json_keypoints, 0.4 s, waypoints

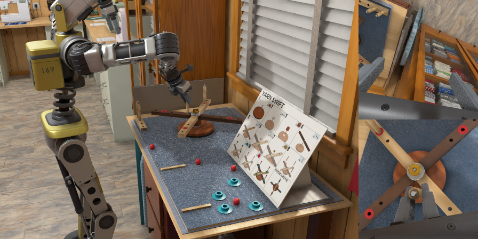R 501 -121 173, 50 14 -86, 27 -96 0, 13. L 324 339 438, 26 0 -97, 0 100 0, 110. Base. Camera -227 -1614 778, 38 84 -39, 90 -43 -2
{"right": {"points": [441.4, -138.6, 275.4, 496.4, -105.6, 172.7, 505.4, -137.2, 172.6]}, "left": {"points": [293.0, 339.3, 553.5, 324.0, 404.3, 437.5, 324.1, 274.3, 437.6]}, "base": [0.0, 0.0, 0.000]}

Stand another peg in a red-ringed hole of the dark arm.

{"right": {"points": [565.6, -208.1, 282.4, 623.2, -183.2, 179.6, 628.0, -202.6, 179.5]}, "left": {"points": [293.1, 339.7, 553.2, 324.0, 404.7, 437.2, 324.1, 274.7, 437.3]}, "base": [-0.1, 0.0, 0.000]}
